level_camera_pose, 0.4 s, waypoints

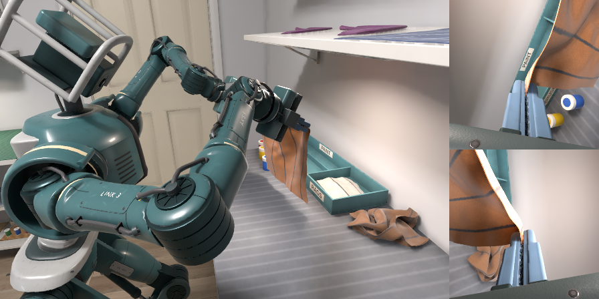R 174 231 663, 71 51 49, 47 -86 22, 2. L 78 234 861, 82 51 25, -46 86 -23, 2. Base. Camera 498, -3 39 92, 100 7 0
R543558416571551549547414522002 L520558465582551525454586477002 B500500500

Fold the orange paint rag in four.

R545559416571551549546414522000 L521560466583551525454586477000
